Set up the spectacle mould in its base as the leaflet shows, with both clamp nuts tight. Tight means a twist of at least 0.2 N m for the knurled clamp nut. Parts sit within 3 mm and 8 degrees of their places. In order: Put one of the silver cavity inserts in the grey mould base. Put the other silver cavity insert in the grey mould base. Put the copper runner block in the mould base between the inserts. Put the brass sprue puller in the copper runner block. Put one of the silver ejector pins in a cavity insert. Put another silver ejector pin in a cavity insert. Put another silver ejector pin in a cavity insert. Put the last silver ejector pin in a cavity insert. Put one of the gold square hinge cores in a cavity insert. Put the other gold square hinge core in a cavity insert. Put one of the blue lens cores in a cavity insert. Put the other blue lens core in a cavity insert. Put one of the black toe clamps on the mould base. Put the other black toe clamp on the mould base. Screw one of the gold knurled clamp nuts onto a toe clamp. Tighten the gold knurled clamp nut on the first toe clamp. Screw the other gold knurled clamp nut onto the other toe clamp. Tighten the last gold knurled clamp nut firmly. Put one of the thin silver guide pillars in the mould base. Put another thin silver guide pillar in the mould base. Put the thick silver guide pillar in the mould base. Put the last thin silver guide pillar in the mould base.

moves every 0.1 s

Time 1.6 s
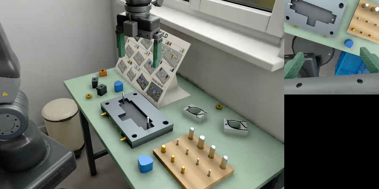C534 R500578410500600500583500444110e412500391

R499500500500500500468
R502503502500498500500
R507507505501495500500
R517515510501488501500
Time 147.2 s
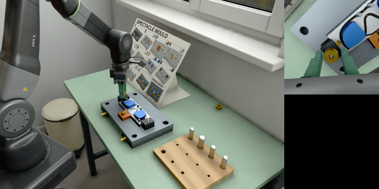C534 R483640458500600500502500400036e434510424

R500499500500443500500
R500499500500443500500
R499500499500443500500
R499500499500443500500
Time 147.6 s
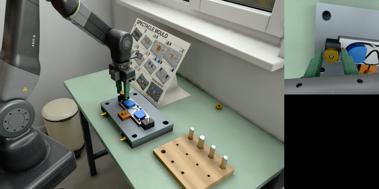C534 R483640458500600500576500435036e434510424

R499499500500443499500
R500499500500443499500
R499499499500443500500
R500500499500444500500
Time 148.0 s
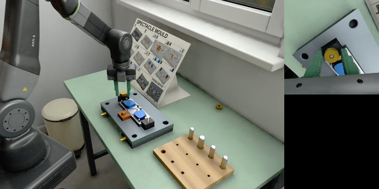C534 R483640458500600500599500513036e434510424

R500500500500444500500
R499500500500443500500
R499499499500443500500
R499499499500443499500
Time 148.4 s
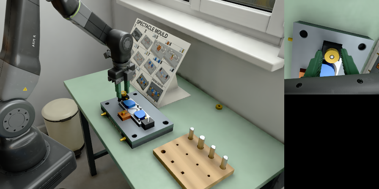C534 R483640458500600500557500582036e434510424

R500499500500443499500
R499499500500443500500
R499500499500449500500
R500500499500459500500
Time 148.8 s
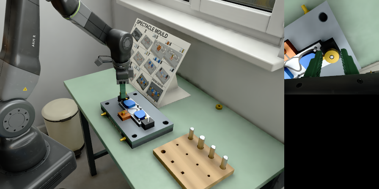C534 R483640458500600500479500598036e434510424

R500499499500473500464
R499499500500488500500
hold
hold
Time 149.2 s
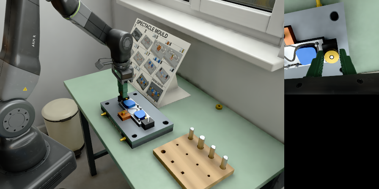C534 R483640458500600500456500590028e434510425

hold
hold
R500500499500507500500
R500500499500519500500
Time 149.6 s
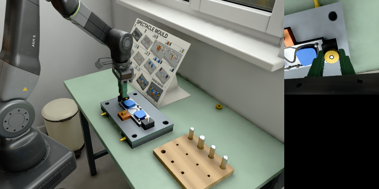C534 R483640458500600500459500591027e434510425

R500500499500534500500
R500500499500547500500
R500500499500554500500
R500500499500557500500
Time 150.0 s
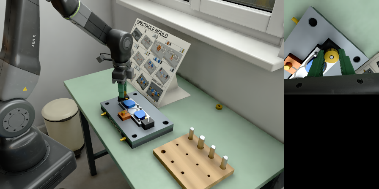C534 R483640459500600500531500595027e434510425

R500500499500557500500
R500500499500557500500
R500500498500557500500
R500500498500557500500
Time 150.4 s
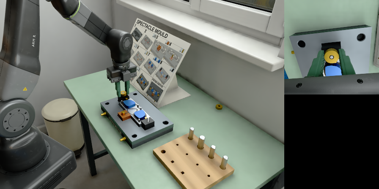C534 R483640459500600500591500541027e434510424

R500500498500557500500
R499500498500557500500
R499500498500557500500
R499500498500558500500
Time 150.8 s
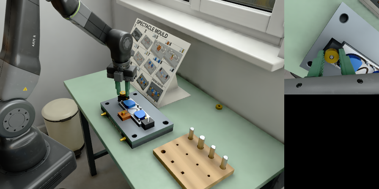C534 R483640459500600500591500459027e434510424

R499500498500558500500
R499500498500557500500
R499500498500557500500
R499500498500557500500
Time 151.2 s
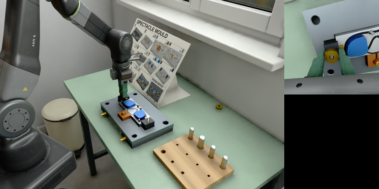C534 R483640459500600500540500408027e434510425

R499500498500557500500
R499500499500557500500
R499500499500558500500
R499500499500557500500
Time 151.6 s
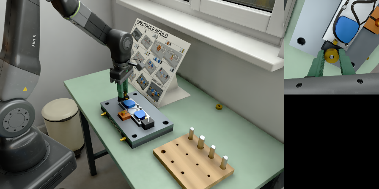C534 R483640458500600500449500414027e434510425

R499500499500557500500
R499500499500557500500
R499500499500557500500
R499500499500557500500
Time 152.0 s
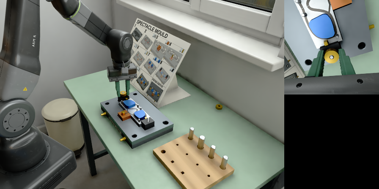C534 R483640458500600500402500481027e434510425

R499500500500551500500
R499500500500541500500
R499500500500527500500
R499500500500513500500
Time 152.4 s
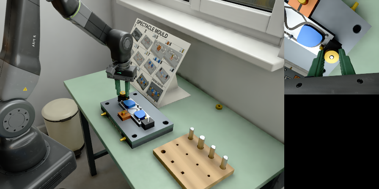C534 R483640458500600500405500532027e434510425

hold
hold
R500500499500500500515
R500500499500500500508
hold
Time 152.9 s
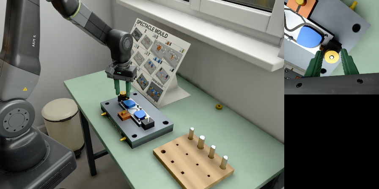C534 R483640458500600500406500534042e434510425

hold
R499499500
hold
R499499500500497500500
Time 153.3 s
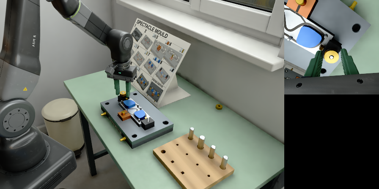C534 R483640458500600499406500533035e434510425

R500499499500487500500
R500499499500474500500
R500499500500460500500
R499499500500449500500
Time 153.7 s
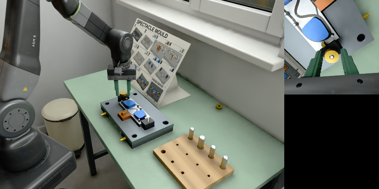C534 R483640459500600499401500488035e434510425

R499499499500444500500
R499499499501443500500
R500500499500443500500
R500500499500443500500
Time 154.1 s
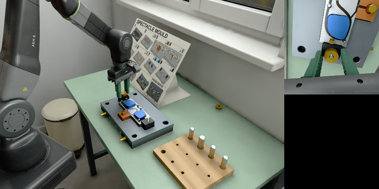C534 R483640458500600499442500418035e434510425

R499499500500443500500
R499499500500443500500
R499499500500443500500
R500500499500444500500
